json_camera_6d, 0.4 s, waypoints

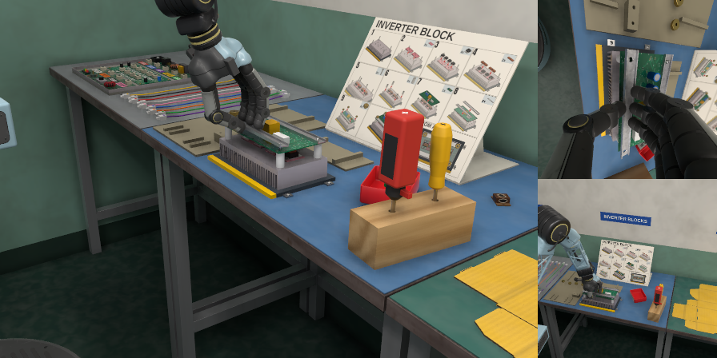R -51 -120 1164, 34 75 57, 76 -58 30, 4, tips 0 -14 175, 30 14 178, 0 13 179, -30 13 179. Base. Camera 457, 0 -92 -40
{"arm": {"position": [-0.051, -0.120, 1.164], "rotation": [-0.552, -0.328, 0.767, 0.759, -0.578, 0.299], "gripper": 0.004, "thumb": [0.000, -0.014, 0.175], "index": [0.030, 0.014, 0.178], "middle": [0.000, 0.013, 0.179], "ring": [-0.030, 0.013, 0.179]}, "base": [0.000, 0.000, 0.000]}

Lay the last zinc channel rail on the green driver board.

{"arm": {"position": [-0.052, -0.119, 1.164], "rotation": [-0.552, -0.327, 0.767, 0.759, -0.578, 0.299], "gripper": 0.000, "thumb": [0.000, -0.005, 0.172], "index": [0.030, 0.005, 0.174], "middle": [0.000, 0.004, 0.175], "ring": [-0.030, 0.002, 0.174]}, "base": [0.000, 0.000, 0.000]}
